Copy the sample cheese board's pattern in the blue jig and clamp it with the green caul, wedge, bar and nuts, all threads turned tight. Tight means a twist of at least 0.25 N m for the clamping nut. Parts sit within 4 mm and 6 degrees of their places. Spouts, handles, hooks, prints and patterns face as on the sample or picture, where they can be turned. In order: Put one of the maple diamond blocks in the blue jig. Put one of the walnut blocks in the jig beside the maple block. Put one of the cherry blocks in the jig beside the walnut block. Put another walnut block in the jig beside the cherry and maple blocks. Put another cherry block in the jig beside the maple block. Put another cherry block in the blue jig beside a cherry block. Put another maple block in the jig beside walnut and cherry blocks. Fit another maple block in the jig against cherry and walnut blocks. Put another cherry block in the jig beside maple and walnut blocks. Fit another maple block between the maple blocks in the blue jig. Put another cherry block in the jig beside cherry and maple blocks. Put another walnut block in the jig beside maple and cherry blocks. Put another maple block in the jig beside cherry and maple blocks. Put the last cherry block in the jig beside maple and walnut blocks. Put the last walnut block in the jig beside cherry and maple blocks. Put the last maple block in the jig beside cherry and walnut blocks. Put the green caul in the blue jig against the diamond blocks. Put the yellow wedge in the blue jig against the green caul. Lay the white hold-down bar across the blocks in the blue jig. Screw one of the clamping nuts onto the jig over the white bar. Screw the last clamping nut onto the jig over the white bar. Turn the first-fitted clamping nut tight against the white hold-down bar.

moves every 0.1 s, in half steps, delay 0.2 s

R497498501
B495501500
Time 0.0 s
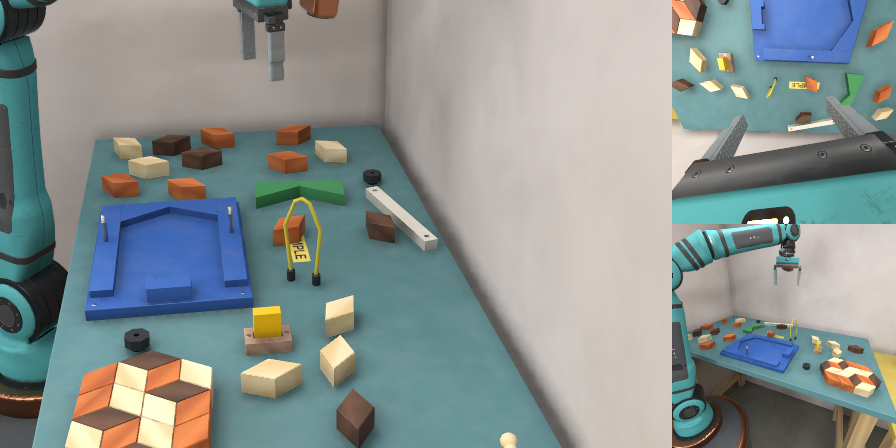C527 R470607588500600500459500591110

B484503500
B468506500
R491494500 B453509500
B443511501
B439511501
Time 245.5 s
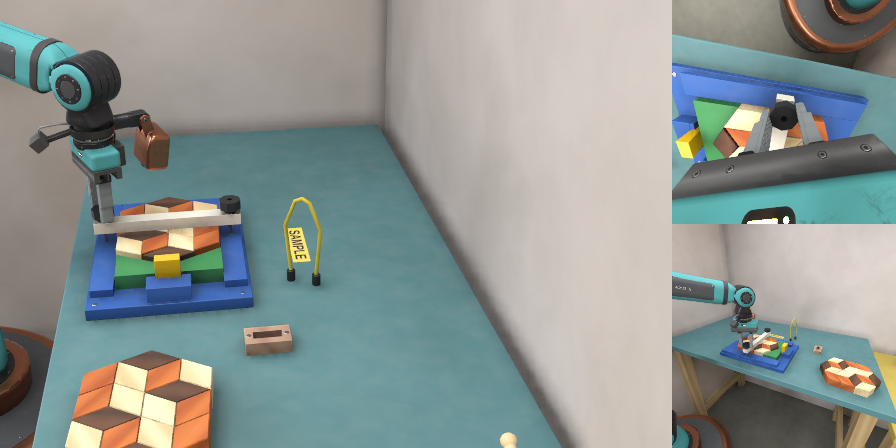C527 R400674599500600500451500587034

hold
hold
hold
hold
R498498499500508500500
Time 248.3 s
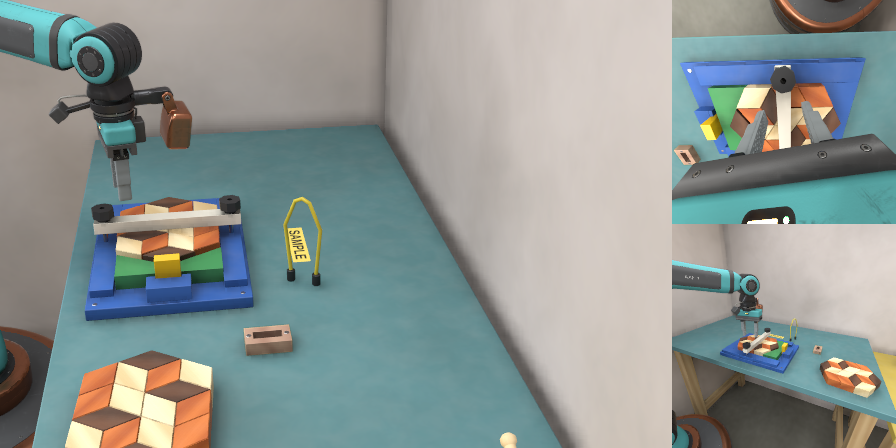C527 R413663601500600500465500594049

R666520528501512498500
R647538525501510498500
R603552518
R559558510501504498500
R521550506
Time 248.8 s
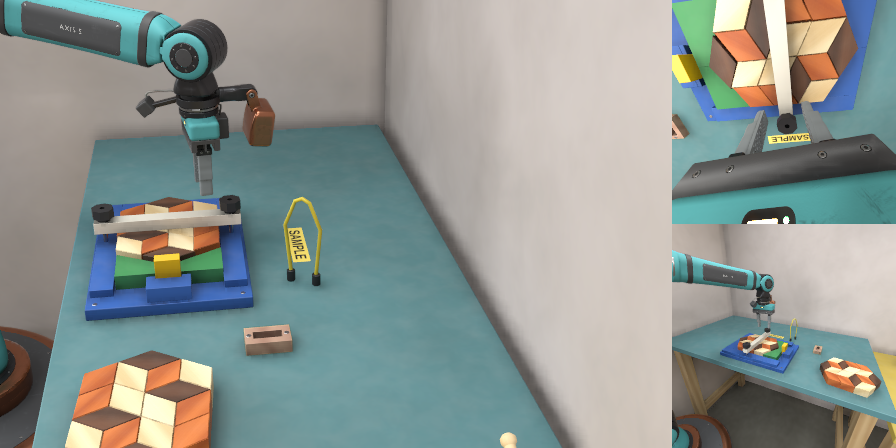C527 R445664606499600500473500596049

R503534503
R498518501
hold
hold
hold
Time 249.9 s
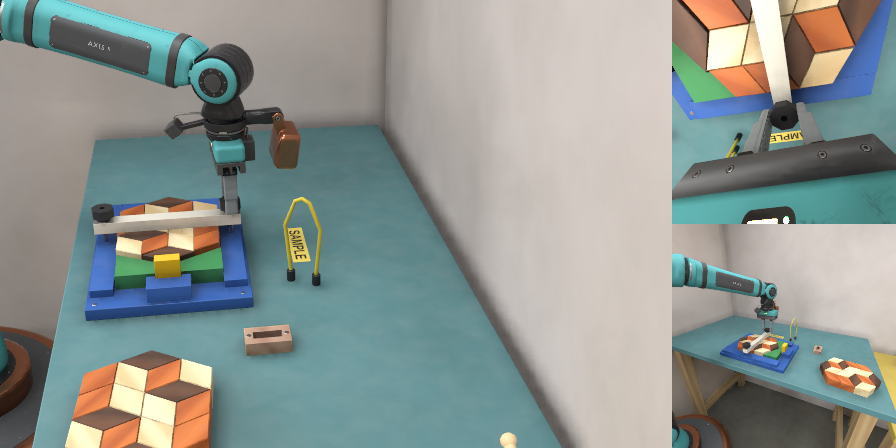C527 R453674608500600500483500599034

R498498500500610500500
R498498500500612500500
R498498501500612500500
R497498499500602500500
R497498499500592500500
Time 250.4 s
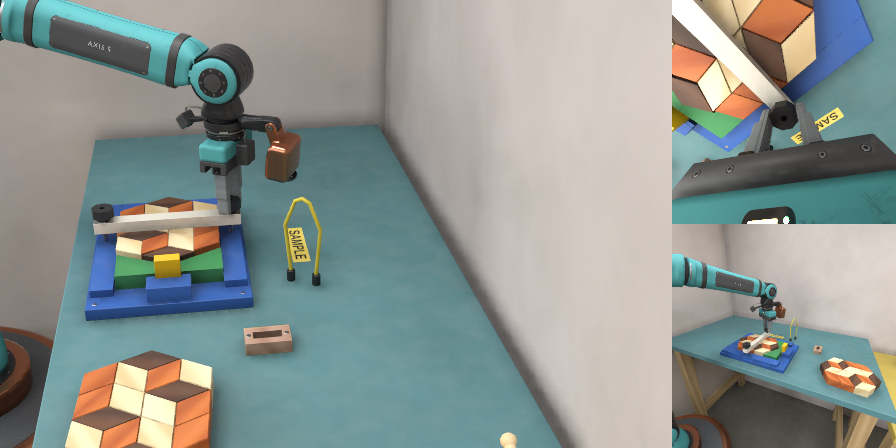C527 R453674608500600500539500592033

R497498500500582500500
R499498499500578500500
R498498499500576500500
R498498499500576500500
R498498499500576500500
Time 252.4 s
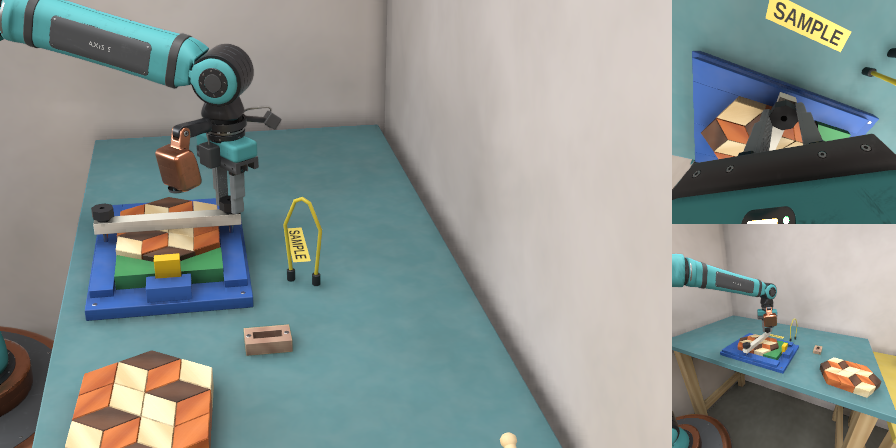C527 R453674608500600500563500423034

R499498502500486500500
hold
hold
hold
hold
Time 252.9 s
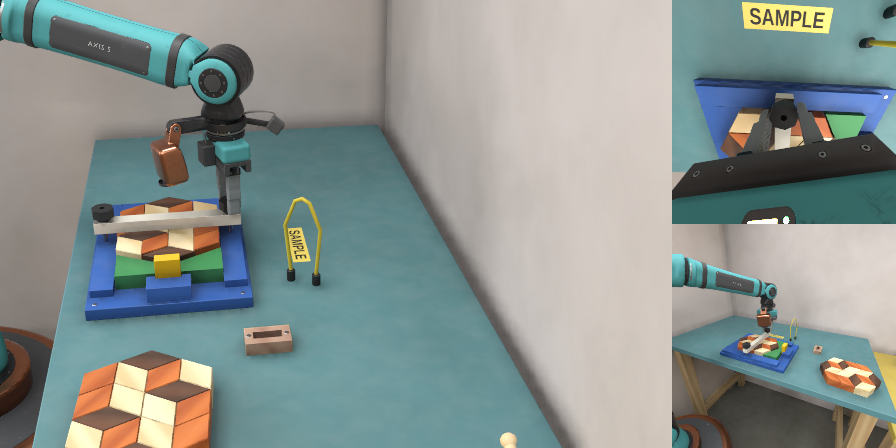C527 R453674608500600500547500412036

R499498502500510500500
R499498502500526500500
R499498502500536500500
R499498502501536498500
hold
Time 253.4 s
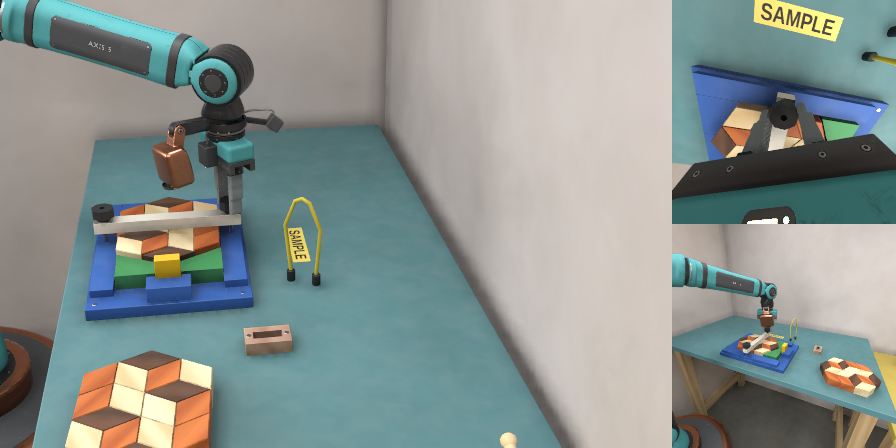C527 R453674608499600500551500414036

hold
R499498502501508498500
hold
hold
hold
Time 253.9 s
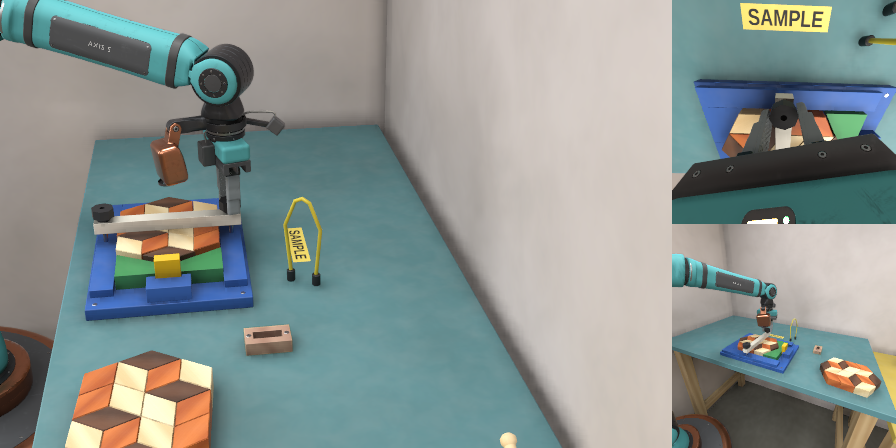C527 R453674608500600500540500408036

R499494502500502500513
R499490502
hold
hold
hold
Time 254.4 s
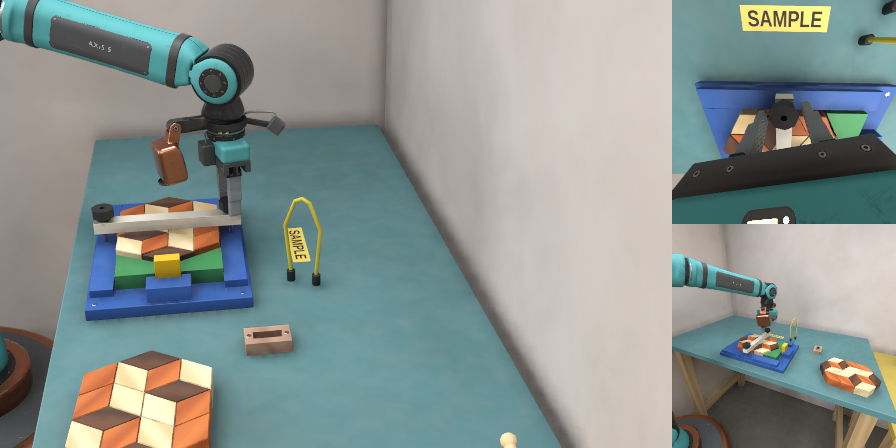C527 R453673608500600500539500408049

hold
hold
R497496501
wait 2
R497468501500500500540
R497438501500500500540
R497394501498500499540
R496366500500500500540
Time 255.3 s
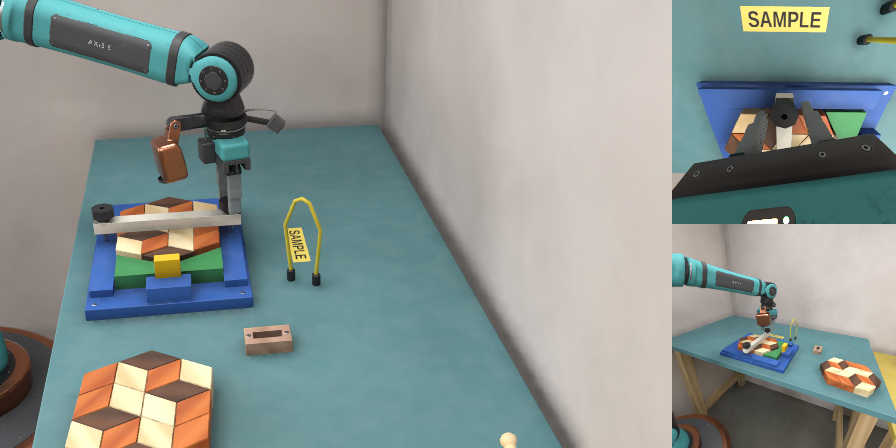C527 R453672608500600500539500408049

R497354501
R496362500
R497390501
R497422501
R497454501
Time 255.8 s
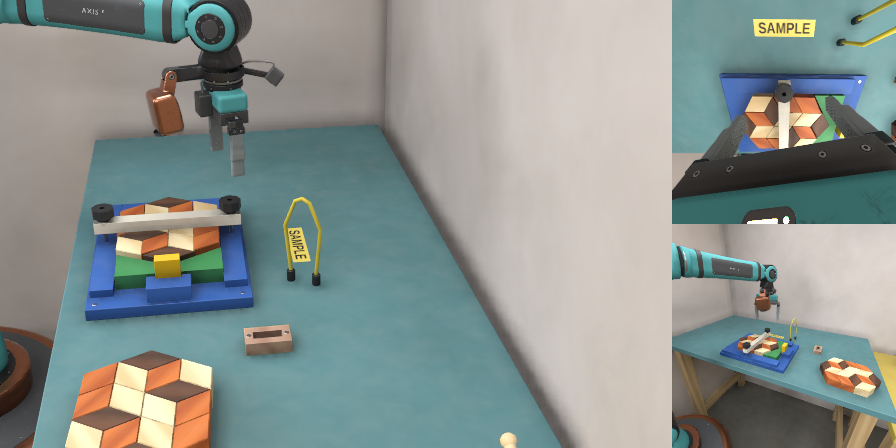C527 R453650608500600500538500408110

hold
hold
hold
hold
hold
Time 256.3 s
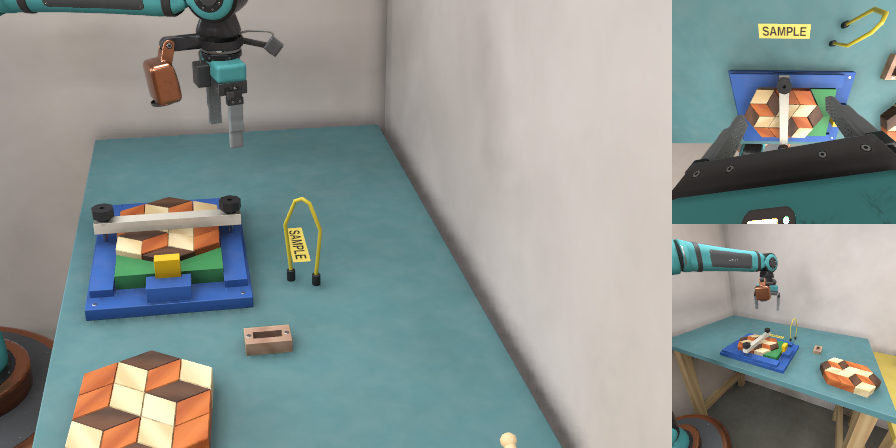C527 R453640608499600500539500408110

hold
hold
hold
hold
hold
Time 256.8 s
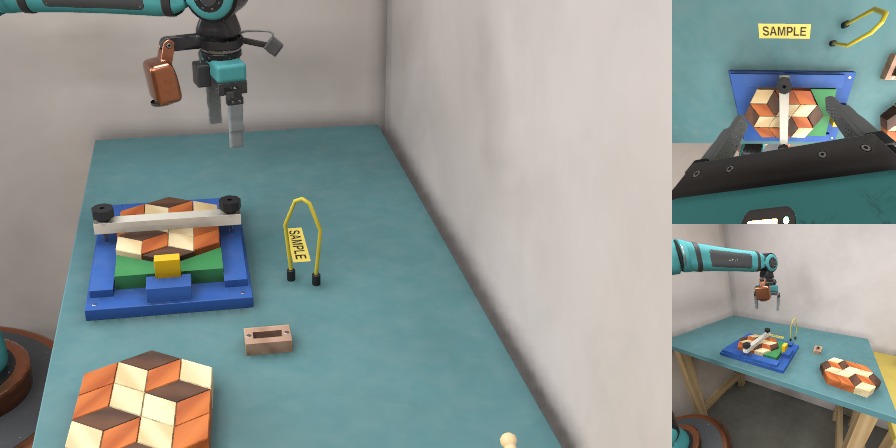C527 R453640608499600500539500408110

hold
hold
hold
hold
hold
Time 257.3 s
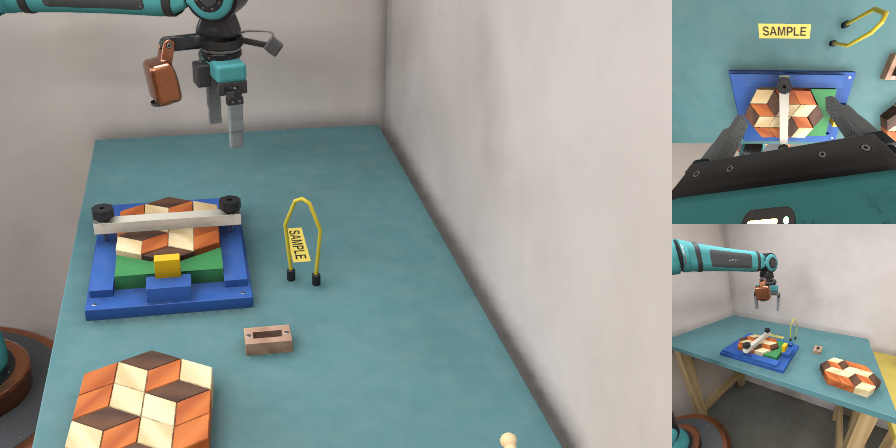C527 R453640608499600500539500408110

done
